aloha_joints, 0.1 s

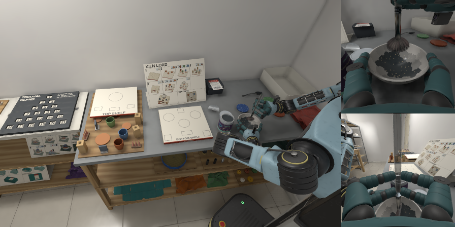R joints 8 82 -59 113 34 43 107, 401 -200 173, 56 83 0, 83 -56 0, 5, tips 19 -10 108, 19 10 108, -19 10 108, -19 -10 108. L joints 59 -1 -130 85 -44 -57 -145, 374 -194 51, 61 -77 -21, -79 -62 0, 112, tips 19 66 131, 19 -66 131, -19 -66 131, -19 66 131. Torso joints 804. Base. Camera 102 667 918, 53 -45 -72, -63 -78 2
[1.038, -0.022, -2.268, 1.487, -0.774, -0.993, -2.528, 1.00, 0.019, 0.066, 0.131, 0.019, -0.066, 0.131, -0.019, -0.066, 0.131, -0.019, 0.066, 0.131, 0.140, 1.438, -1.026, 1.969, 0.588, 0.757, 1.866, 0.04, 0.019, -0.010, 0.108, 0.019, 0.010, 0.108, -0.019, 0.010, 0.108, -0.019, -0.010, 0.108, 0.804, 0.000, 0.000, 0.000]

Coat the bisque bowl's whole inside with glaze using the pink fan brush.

[1.037, -0.023, -2.268, 1.484, -0.771, -0.988, -2.526, 1.00, 0.018, 0.067, 0.131, 0.019, -0.066, 0.132, -0.019, -0.067, 0.131, -0.019, 0.067, 0.131, 0.172, 1.491, -0.996, 2.040, 0.589, 0.716, 1.919, 0.00, 0.019, -0.005, 0.104, 0.019, 0.002, 0.102, -0.019, 0.002, 0.102, -0.019, -0.002, 0.102, 0.804, 0.000, 0.000, 0.000]
